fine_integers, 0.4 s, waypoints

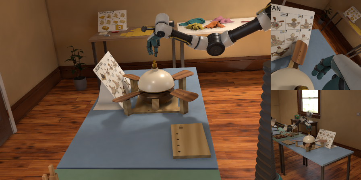R 477 -632 1076, 1 0 -100, 2 -100 0, 45, tips 15 17 124, 24 77 125, 6 77 126, -10 40 66, -21 40 59. Base. Camera 1140 863 1524, -31 -87 -38, -93 37 -9
47716,-63242,107600,-31397,-355,-86,4473,1497,1718,12441,2361,7657,12531,646,7725,12550,-998,3996,6609,-2121,3951,5926,0,0,0

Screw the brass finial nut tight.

47687,-63232,108153,-31395,-309,-98,4456,1506,1701,12442,2358,7643,12528,643,7732,12547,-1002,3987,6608,-2148,3895,5856,3,-12,-4
